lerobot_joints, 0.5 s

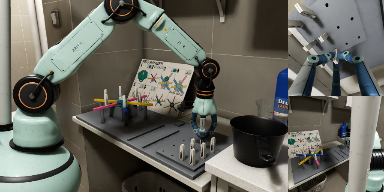R joints 35 34 91 7 48 -70, 430 -313 79, 0 1 -100, 87 50 0, 9, tips 0 -12 146, 10 6 145, -11 8 146. Torso joints 257. Base. Camera -288 -783 479, 65 71 -28, 73 -68 -2
{"j1.pos": 35.1, "j2.pos": 34.3, "j3.pos": 91.1, "j4.pos": 7.2, "j5.pos": 47.9, "j6.pos": -69.5, "grip.pos": 6, "thumb_x.pos": 0.0, "thumb_y.pos": -12.4, "thumb_z.pos": 145.8, "index_x.pos": 10.1, "index_y.pos": 6.1, "index_z.pos": 144.9, "middle_x.pos": -11.2, "middle_y.pos": 7.5, "middle_z.pos": 145.6, "t1.pos": 257.3, "forward.pos": 0.0, "left.pos": 0.0, "turn_left.pos": 0.0}

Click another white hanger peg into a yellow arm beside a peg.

{"j1.pos": 28.4, "j2.pos": 19.7, "j3.pos": 98.4, "j4.pos": 5.4, "j5.pos": 54.7, "j6.pos": -64.8, "grip.pos": 0, "thumb_x.pos": 0.0, "thumb_y.pos": -2.0, "thumb_z.pos": 140.3, "index_x.pos": -0.9, "index_y.pos": 0.1, "index_z.pos": 138.0, "middle_x.pos": 1.9, "middle_y.pos": -2.5, "middle_z.pos": 137.0, "t1.pos": 257.4, "forward.pos": 0.0, "left.pos": 0.0, "turn_left.pos": 0.0}
